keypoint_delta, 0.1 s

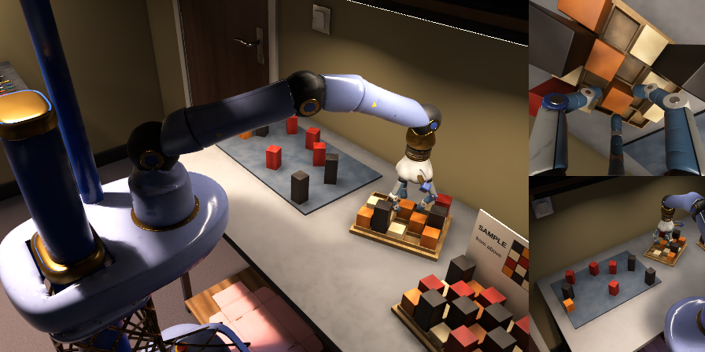R 368 749 950, -1 100 0, -87 -1 50, 53, tips 0 -33 146, 31 17 146, -30 17 146. Base. Camera 817, -1 57 82, 100 2 0

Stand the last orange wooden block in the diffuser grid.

R493472507503500498495500503t500498500i501501500m499501500 B500500500
